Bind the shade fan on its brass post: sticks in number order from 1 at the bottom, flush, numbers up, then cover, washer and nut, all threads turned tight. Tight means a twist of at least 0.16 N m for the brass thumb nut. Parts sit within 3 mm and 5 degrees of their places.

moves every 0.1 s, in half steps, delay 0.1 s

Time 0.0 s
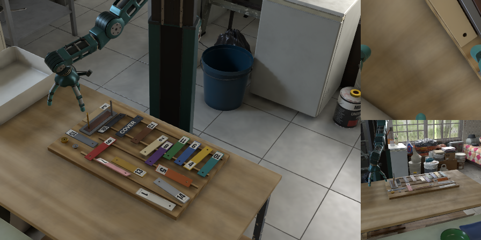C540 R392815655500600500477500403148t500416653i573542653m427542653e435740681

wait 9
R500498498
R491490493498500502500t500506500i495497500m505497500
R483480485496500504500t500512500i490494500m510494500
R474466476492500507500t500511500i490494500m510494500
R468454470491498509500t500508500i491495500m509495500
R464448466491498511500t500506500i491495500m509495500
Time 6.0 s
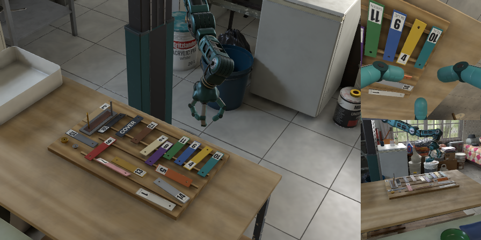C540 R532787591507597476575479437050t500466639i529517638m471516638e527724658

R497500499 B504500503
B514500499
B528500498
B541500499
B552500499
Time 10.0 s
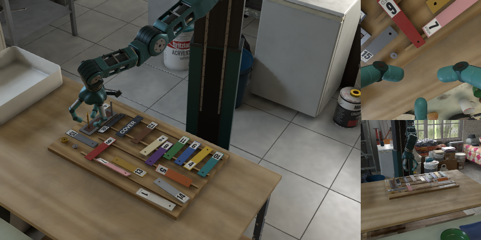C540 R418787593482597483477479405050t500466639i529517638m471516638e474723629

R502500500 B503500443
B502500449
B502500456
R501498498 B502500464
B502500472
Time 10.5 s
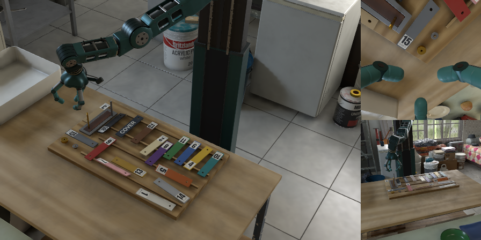C540 R401787616479597487460479411050t500466639i529517638m471517638e463723641

R501500498500498500500 B501500480
B500500488
R503500497
hold
hold
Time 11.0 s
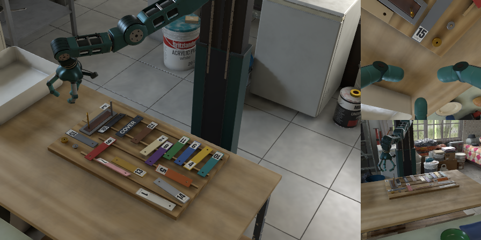C540 R397787623478597488456479413050t500466639i529517638m471516638e461724643

hold
R498500501
hold
hold
hold
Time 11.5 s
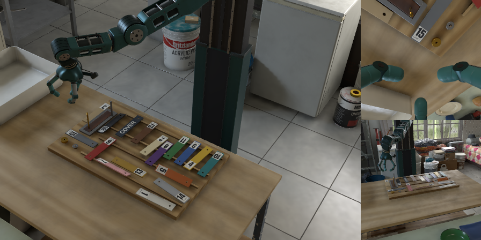C540 R397787622478597488456479413050t500466639i529517638m471516638e460723643

R515496457496478499500
R530494411493454498500
R541494388491442499500
R545492393491442499500
R552492399493442498500
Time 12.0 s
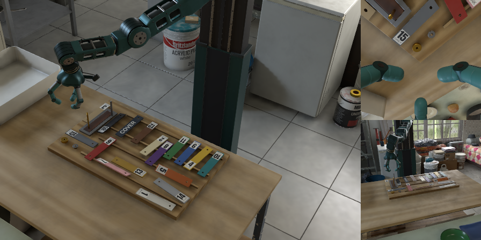C540 R403786605485596478484475404050t500466639i529517638m471517638e466725636

R554490405493442498500
R557490408496442499500
R560490411496442499500
R565490414496440501500
R567490419498440501500
